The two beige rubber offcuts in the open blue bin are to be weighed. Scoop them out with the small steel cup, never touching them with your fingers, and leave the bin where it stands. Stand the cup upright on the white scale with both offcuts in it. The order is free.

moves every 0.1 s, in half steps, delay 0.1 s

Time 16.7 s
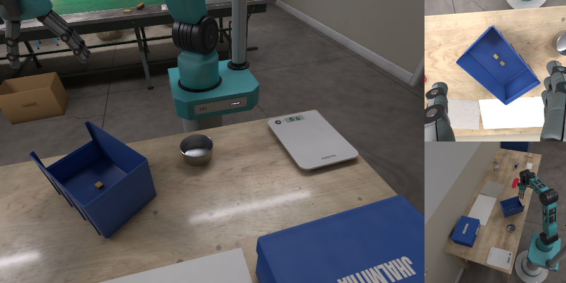C541 R420546369500600500598500522106t500436622i519562623m500562623r481562623

hold
R510506502500510500500
R527516503500528500500
R545524507500544500500
R556532507500556500500
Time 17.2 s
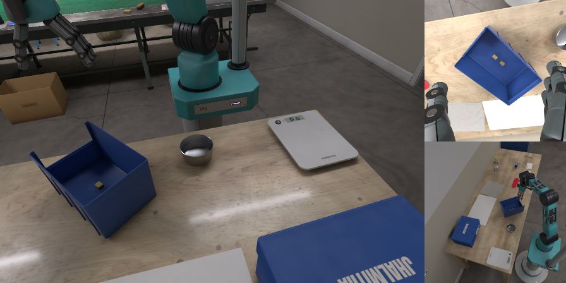C541 R423548369500600500599500514106t500436622i519562623m500562623r481562623

R561538509500562500500
R564540508500564500500
R564540508500566500500
R562540507500566500500
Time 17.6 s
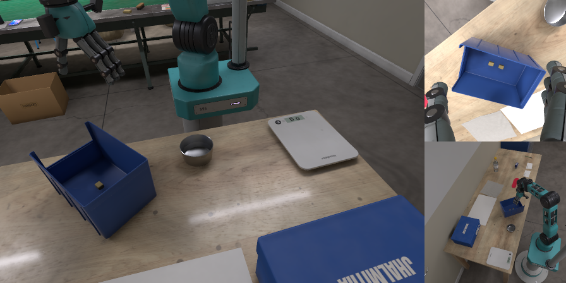C541 R437556371500600500594500466106t500436622i519562623m500562623r481562623

R560542509498566499500
R560542509499564497500
R560544509502564496500
R558544508504564495500
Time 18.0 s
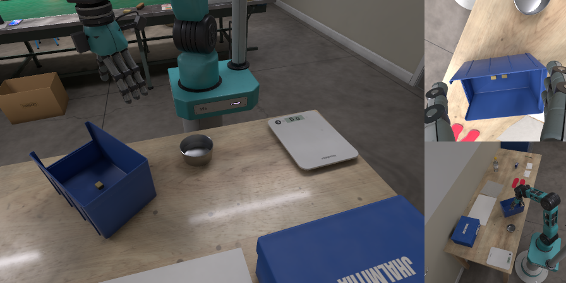C541 R447564373500600500573500431106t500436622i519562623m500562623r481562623

R553542508507560488500
R546540505511556474500
R541540505513554466500
R539542506510554463500
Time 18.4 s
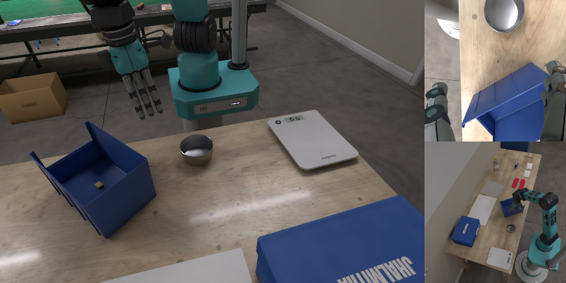C541 R460574374513599504533500406106t500436622i519562623m500562623r481562623

R538542508506552461500
R536544507502552460500
R536546507501552459500t500502500i500499500m500499500r500499500
R535550509497548457500t500507502i500496501m500496501r500496501
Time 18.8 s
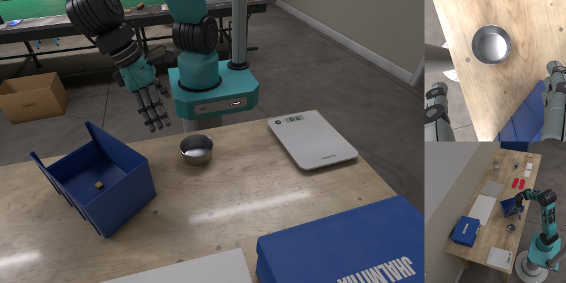C541 R467582375537593500501499400106t500436622i519562623m500562623r481562623

R537564510492534453500t500501500i500499500m500499500r500499500
R538580508489516445500t500504502i500498501m500498501r500498501
R530580506488506447500t500512503i500494502m500494502r500494502
R515566505489502456500t500501500i500499500m500499500r500499500
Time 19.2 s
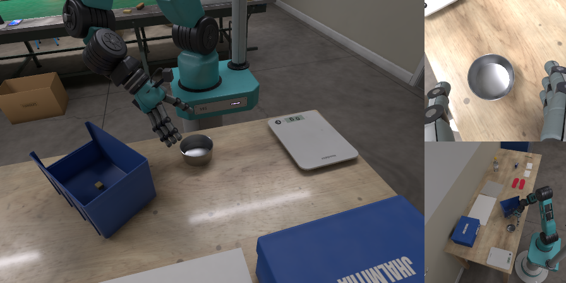C541 R477597376568572483476500403105t500440623i519560624m500560624r481560624

R507542503492500473500t500507502i500497501m500497501r500497501
Rt500512502i500494501m500494501r500494501
Rt500494498i500502499m500502499r500502499
Rt500497498i500502499m500502499r500502499
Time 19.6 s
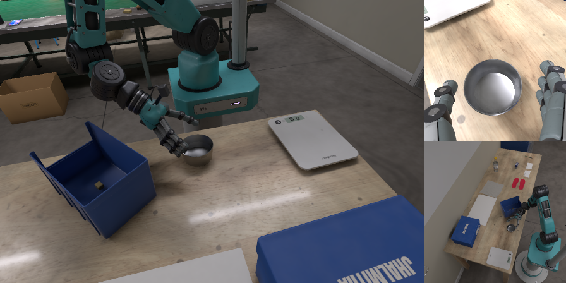C541 R479604377579559480475500403094t500447625i519556625m500556625r481556625

Rt500489496i500505498m500505498r500505498
R505506504
R511512509
R518538508
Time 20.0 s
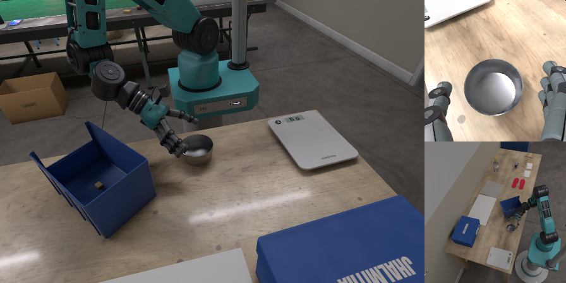C541 R479604377578559480475500403104t500441622i519559624m500559624r481559624

R522570501
R519578497
R512556497
R505528498
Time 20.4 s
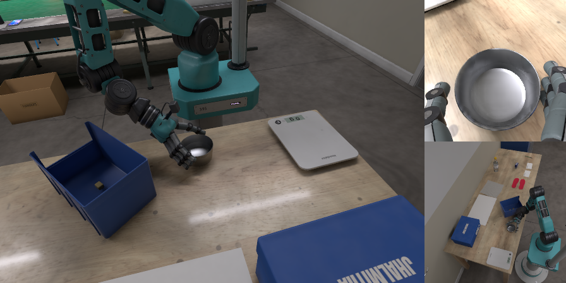C541 R483617378579559480476500403106t500439622i519559623m500559623r481559623

hold
R500504500
hold
Rt500501500
Rt500504500i500497500m500497500r500496500
Rt500505500i500495500m500495500r500495500
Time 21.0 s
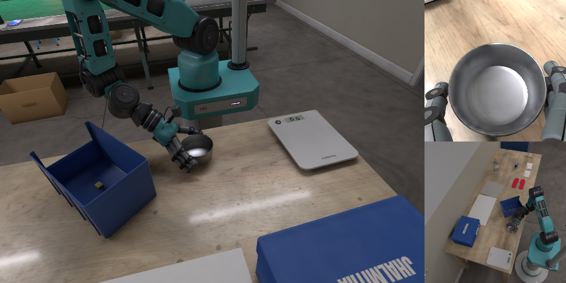C541 R483619377578559479476499403102t500441622i519558623m500558623r481559623

Rt500505500
Ri500496500m500496500r500493501
Rt500503500i500496500m500496500r500493501
Ri500496500m500496500r500492501
Rt500502500i500496500m500496500
Rt500502500i500496500m500496500r500492502
Rt500503500i500496500m500496500r500491502
Ri500496500m500496500
Rt500503500i500496500m500496500
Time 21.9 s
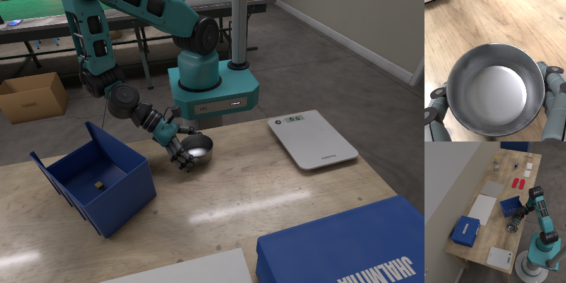C541 R483619377578559479476499403086t500448622i519548623m500548623r481557622

Ri500496500m500496500
Rt500503500i500496500m500496500
Rt500498500i500501500m500501500
Rt500499500i500501500m500501500r500496502
Rt500508501i500496500m500496500r500492502
Rt500518501i500490500m500490500r500487503
Rt500524500i500487500m500487500r500483503
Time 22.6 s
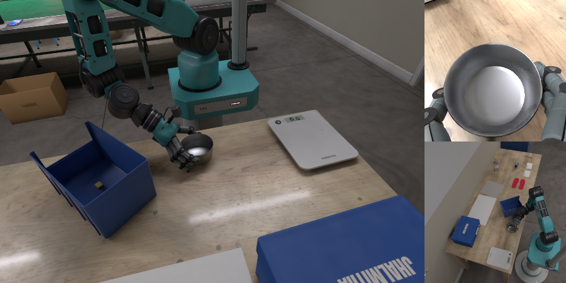C541 R483619377578559479476499403082t500449622i519545623m500546623r481557622

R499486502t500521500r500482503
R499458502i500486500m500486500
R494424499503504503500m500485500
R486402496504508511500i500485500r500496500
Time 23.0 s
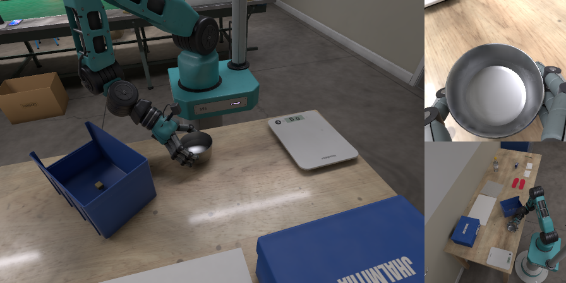C541 R483617377578559480476499403078t500453622i519545623m500546623r481545624

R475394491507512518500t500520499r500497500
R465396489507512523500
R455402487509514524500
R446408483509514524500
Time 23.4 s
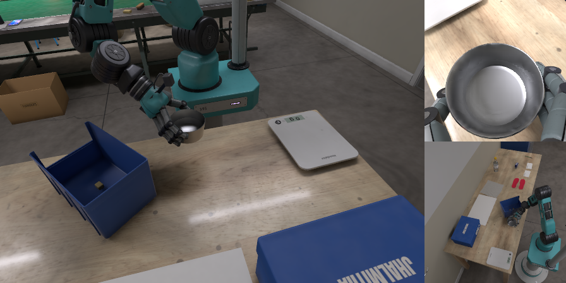C541 R479597376571567477469500405077t500453622i519545623m500545623r481544625

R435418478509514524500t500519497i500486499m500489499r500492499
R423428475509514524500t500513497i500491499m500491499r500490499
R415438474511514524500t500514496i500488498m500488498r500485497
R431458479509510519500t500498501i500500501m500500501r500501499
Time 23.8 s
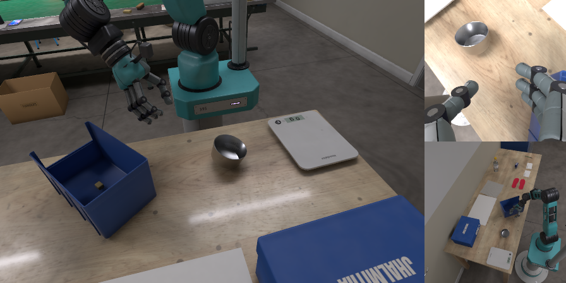C541 R467579373556579476460500408042t500473621i519529623m500530623r481538624

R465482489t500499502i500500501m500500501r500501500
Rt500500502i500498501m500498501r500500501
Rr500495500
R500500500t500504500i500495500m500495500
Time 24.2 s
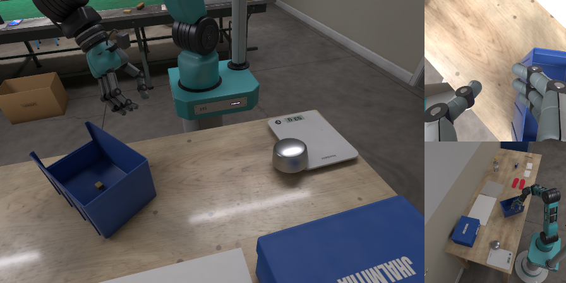C541 R456572370546586477455500411033t500477621i519525623m500525623r481533623

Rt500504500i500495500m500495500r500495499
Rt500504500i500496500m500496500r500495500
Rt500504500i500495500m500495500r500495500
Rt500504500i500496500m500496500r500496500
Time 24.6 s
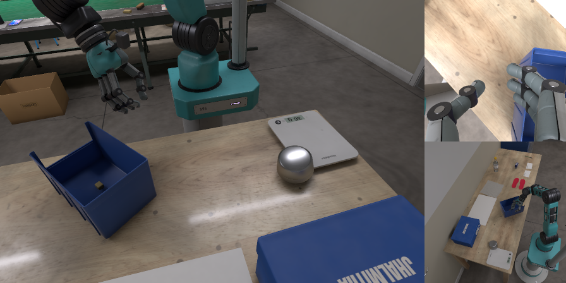C541 R456572370546586477455500411023t500481621i519519623m500519623r481527623

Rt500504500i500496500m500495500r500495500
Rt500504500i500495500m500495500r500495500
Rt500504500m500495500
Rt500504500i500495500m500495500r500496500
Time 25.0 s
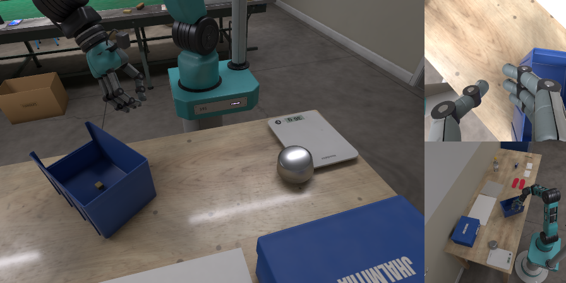C541 R456572370546586477455500411014t500485621i519515623m500514623r481521623

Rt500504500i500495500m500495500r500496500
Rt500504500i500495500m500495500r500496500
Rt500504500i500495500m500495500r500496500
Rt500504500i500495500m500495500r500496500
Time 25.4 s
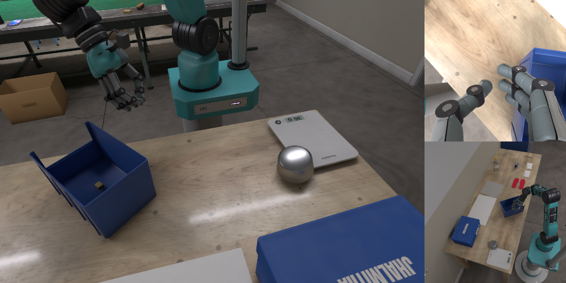C541 R456572370546586477455500411006t500489621i519510623m500510623r481517623

Rt500504500i500495500m500495500r500496500
R507500499501498503500t500495500i500506500m500506500
R525502498503492508500t500490500i500511500m500510500r500502500
R546502494507484514500t500487500i500514500m500513500r500507500
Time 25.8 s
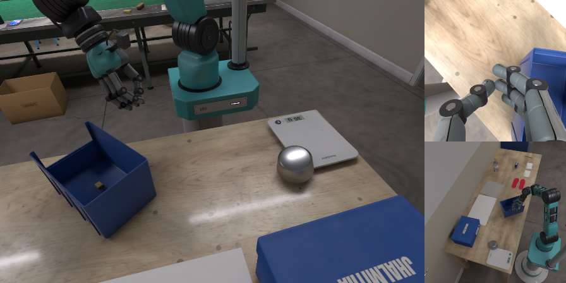C541 R456572369545586477455500411000t500492622i519505623m500506624r481513623

R564504493508478521500t500487500i500514500m500514500r500510500
R573504493509476524500t500487500i500513500m500513500r500512500
R577506494507476525500t500487500i500513500m500513500r500512500
R576506492507476525500t500487500i500512500m500513500r500512500
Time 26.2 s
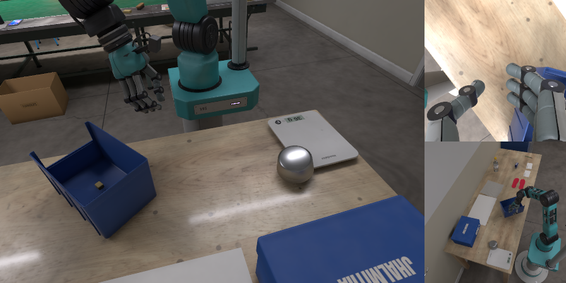C541 R468573368536593488468500405028t500479622i519521623m500521623r481521623

R578508492506476527500t500487500i500512500m500512500r500512500
R578508492504474526500t500487500i500512500m500512500r500512500
R577508494502474525500t500486500i500512500m500512500r500512500
R575510493502476525500t500486500i500512500m500512500r500512500
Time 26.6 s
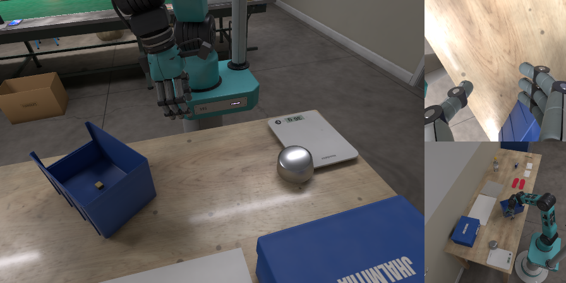C541 R483575367520598497485500401055t500465622i519535623m500535624r481535623

R575512493501476527500t500486500i500512500m500512500r500512500
R575512493500474526500t500486500i500512500m500512500r500512500
R577514494498474525500t500488500i500512500m500512500r500512500
R577514494498476525500t500489500i500512499m500512499r500509500
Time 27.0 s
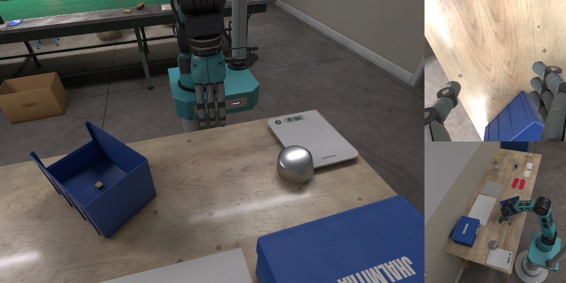C541 R498577366501600500503500400085t500450622i519549624m500549624r481549623

R576516496497476527500i500508500m500510499r500507500
R574516495495474526500i500506500r500506500
R574518495493474525500t500495500i500503500
R572520494491476525500
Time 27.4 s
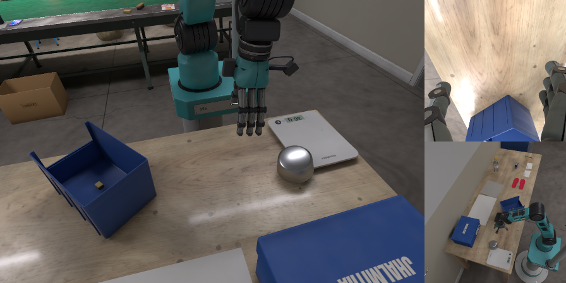C541 R513580364483598497521500402106t500440622i519562623m500562623r481560623

R571524496491476525500r500501500
R571526496490474524500
R571530496490474524500
R569532497488474523500
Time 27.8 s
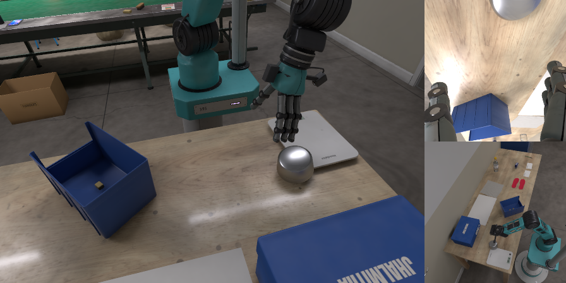C541 R528585363467594486539500408106t500436622i519563623m500563623r481563623

R567536496488476523500
R560542498486476522500
R554552497486474522500
R542554499485476520500
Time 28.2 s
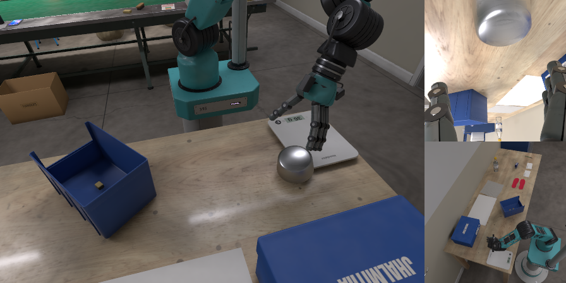C541 R542592362456585472554500416106t500436622i519563623m500563623r481563623

R526548500487482514500
R511536500492488509500
R502518501
hold
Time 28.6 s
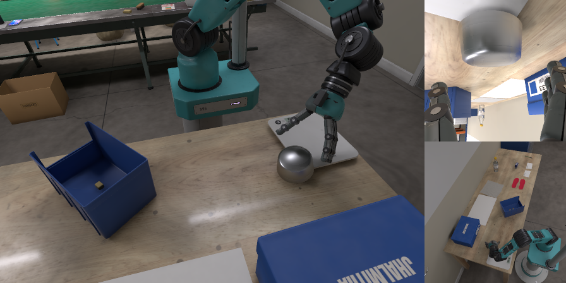C541 R547601361452577458565500424106t500436622i519563623m500563623r481563623

R500500500
hold
R496508498t500503500i500497500m500497500r500497500
R490526498t500504501i500498501m500497501r500497501
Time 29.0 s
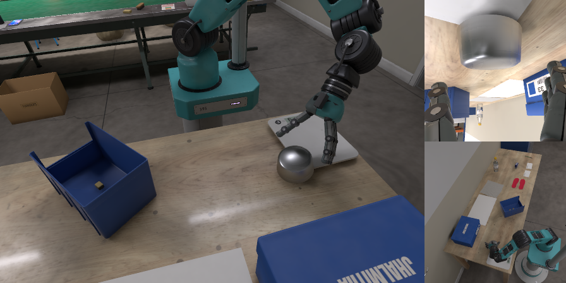C541 R548602361452577458566500425106t500436622i519563623m500563623r481563623

R486544496t500500499i500500499m500499500r500499500
R488556497t500501500i500499500m500499500
R494554498t500507502i500495501m500495501r500496501
R496544498t500500499i500499500m500499500r500499500
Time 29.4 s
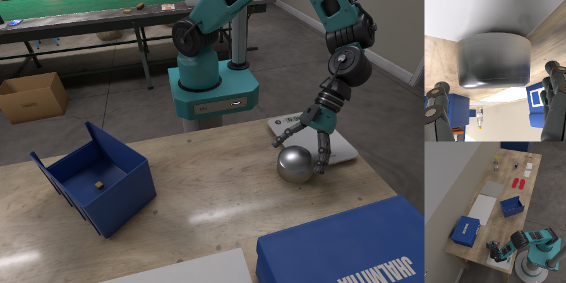C541 R545611361451577458566500425106t500439623i519560623m500560623r481561624

R498530499t500505502i500497501m500497501r500497501
R500514500t500497498i500502499m500502499r500501499
Ri500501499
R500500500
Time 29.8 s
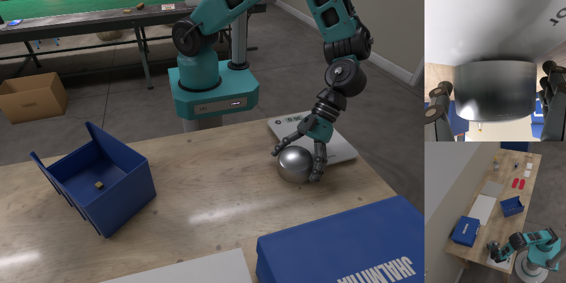C541 R545617361452577458566500425101t500442623i519558624m500558624r481558624

hold
R500498500
R501494503
R503492503t500503500i500497500m500497500r500497500
Rt500506500i500494500m500494500r500495500
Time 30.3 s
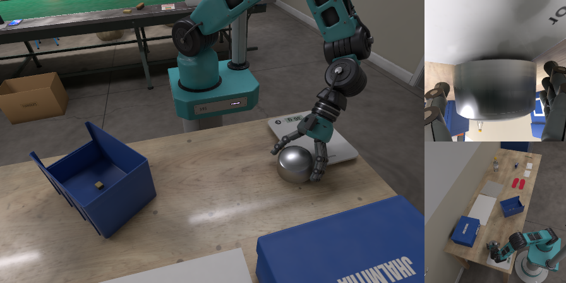C541 R545616361452577458566500425106t500439622i519559623m500560623r481560623

Rr500495500
Rt500504500i500495500m500495500r500495500
Rt500503500i500495500m500495500r500496500
Ri500495500m500495500r500496500
Rt500503500i500495500m500495500r500496500
Rt500503500i500495500m500495500r500496500
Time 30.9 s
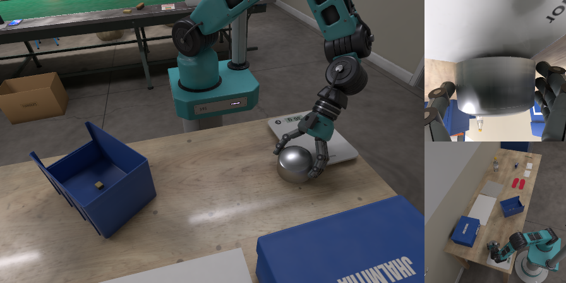C541 R546615361452577458566500425090t500446622i519550623m500551623r481551623

Rt500503500i500495500m500495500r500496500
Rt500504500i500494500m500495500r500495500
Rt500502500i500499500m500494500r500495500
Rt500499500m500499500r500495500
